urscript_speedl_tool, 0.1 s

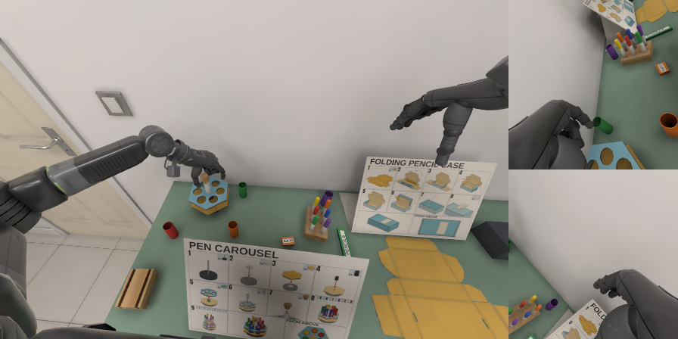R 335 231 305, 0 100 0, -17 0 98, 96, tips 15 -12 123, 21 106 124, 4 106 125, -13 107 122, -28 104 102. L -150 483 412, 0 100 1, -90 0 -43, 46, tips 15 -5 124, 15 -90 126, 6 -44 75, -10 -40 66, -22 -39 59. Base. Head 5 46. Camera 690, 0 72 69, 100 0 0

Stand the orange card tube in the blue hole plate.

speedl(in_tool([0.000, 0.000, 0.000, 0.00, 0.00, 0.00]), a=5) # right
rq_move(0) # right
set_thumb([0.000, 0.000, 0.000]) # right
set_index([0.000, 0.000, 0.000]) # right
set_middle([0.000, 0.000, 0.000]) # right
set_ring([0.000, 0.000, 0.000]) # right
set_little([0.000, 0.000, 0.000]) # right
speedl(in_tool([0.233, -0.088, 0.055, -0.07, -0.04, 1.09]), a=5) # left
rq_move(167) # left
set_thumb([0.000, 0.016, -0.001]) # left
set_index([-0.001, 0.049, 0.005]) # left
set_middle([0.000, 0.000, 0.000]) # left
set_ring([0.000, 0.000, 0.000]) # left
set_little([0.000, 0.000, 0.000]) # left
set_base([0.000, 0.000, 0.00])
set_head([0.00, 0.00])
